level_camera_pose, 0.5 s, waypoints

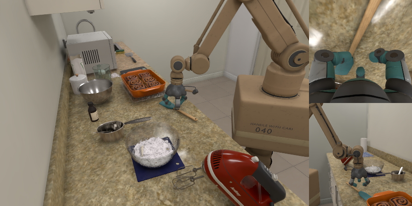R 77 511 833, -7 99 -9, -82 -11 -57, 44, tips 0 -32 110, 28 16 109, -28 16 109. Camera 559, -3 51 86, 100 6 0
R519628458493599491418489443044t500500500i500500500m500500500

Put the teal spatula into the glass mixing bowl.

R521630459498600491422493438044t500499500
